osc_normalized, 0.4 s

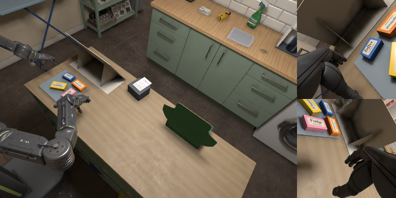R 480 -263 968, 9 -15 -98, 85 53 0, 58, tips 13 4 105, 17 75 105, 4 75 105, -11 75 102, -23 77 91. L 552 154 957, 2 7 -100, -98 18 0, 81, tips 12 9 104, 18 -86 105, 3 -88 105, -11 -88 102, -24 -87 87. Base. Camera 168 -845 1918, 52 28 -81, 60 -79 12

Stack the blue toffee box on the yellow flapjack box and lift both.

[-0.002, 0.000, 0.001, 0.000, 0.000, 0.000, -0.45, 0.000, 0.000, 0.000, 0.000, 0.000, 0.000, 0.000, 0.000, 0.000, 0.000, 0.000, 0.000, 0.000, 0.000, 0.000, 0.272, -0.388, -0.112, -0.076, 0.028, 0.338, -1.00, 0.000, 0.000, 0.000, 0.000, 0.000, 0.000, 0.000, 0.000, 0.000, 0.000, 0.000, 0.000, 0.000, 0.000, 0.000, 0.000, 0.000, 0.000]
